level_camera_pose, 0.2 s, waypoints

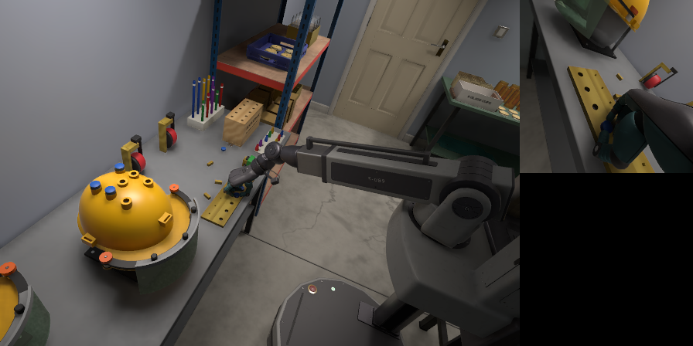R 52 774 751, -4 100 0, -97 -4 -23, 5, tips 18 30 104, 18 63 105, 6 36 87, -8 31 78, -18 32 70. Base. Camera 782, 12 65 75, 98 -18 0
R513694438496600500403496477005t500500500i500500500m500500500r500500500l500500500 B500500500

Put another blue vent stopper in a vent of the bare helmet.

R513694438496600500403496477001t500502498i501497497m500499496r500499496l502499497
